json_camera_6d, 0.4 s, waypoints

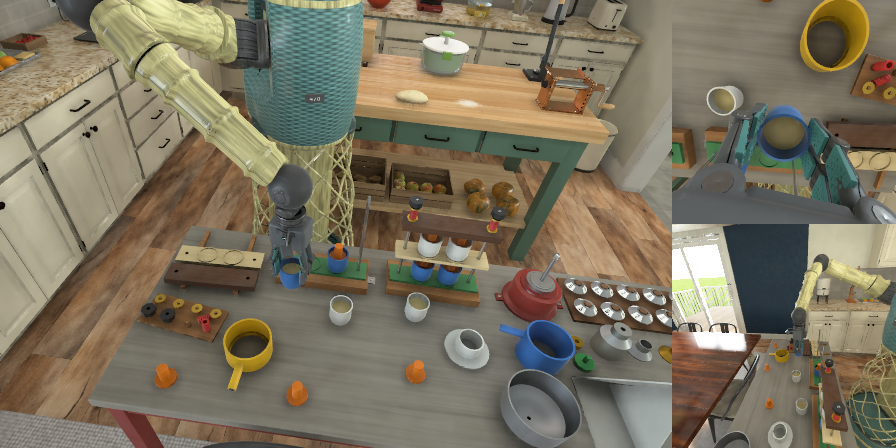R -102 102 904, -6 75 66, -95 -25 20, 54. Camera 1674, 7 -75 -66
{"arm": {"position": [-0.102, 0.102, 0.904], "rotation": [-0.311, 0.612, -0.727, -0.949, -0.248, 0.196], "gripper": 0.054}}

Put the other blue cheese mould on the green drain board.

{"arm": {"position": [-0.055, 0.043, 0.951], "rotation": [-0.829, 0.332, -0.450, -0.556, -0.575, 0.600], "gripper": 0.049}}
